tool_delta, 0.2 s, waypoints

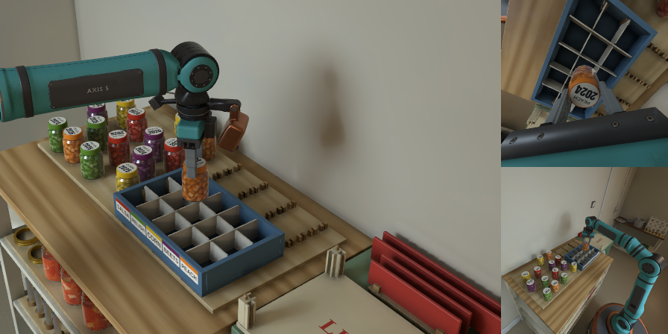R -97 747 1210, 0 100 1, 14 -1 99, 49. Camera 946, 2 53 85, 100 -3 0

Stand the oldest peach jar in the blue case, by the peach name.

R475432500501500504490
